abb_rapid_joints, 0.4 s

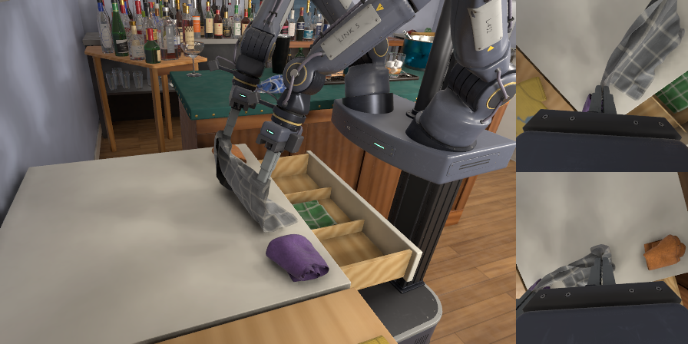R joints -8 45 9 96 -55 36 75, 561 -98 960, 34 0 -94, -32 -94 -12, 2. L joints -6 46 8 99 -61 33 3, 552 112 935, 34 0 -94, -78 -55 -28, 2. Torso joints 584. Base. Camera 837 680 1301, -37 -79 -49, -91 41 4
T_ROB_R: MoveAbsJ [-8.4,45.2,8.5,95.6,-54.8,36.5,74.6], vmax, fine, tool0;
T_ROB_R: g_MoveTo 2.3;
T_ROB_L: MoveAbsJ [-6.0,46.4,8.3,98.8,-61.1,33.2,3.1], vmax, fine, tool0;
T_ROB_L: g_MoveTo 1.8;
Set_torso [584.0];
Set_base [0.0,0.0,0.0];

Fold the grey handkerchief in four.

T_ROB_R: MoveAbsJ [-7.3,54.6,6.3,86.2,-56.6,33.4,73.2], vmax, fine, tool0;
T_ROB_R: g_MoveTo 4.2;
T_ROB_L: MoveAbsJ [-5.0,54.6,6.2,90.8,-63.9,30.0,1.3], vmax, fine, tool0;
T_ROB_L: g_MoveTo 0.1;
Set_base [-0.1,0.0,0.0];
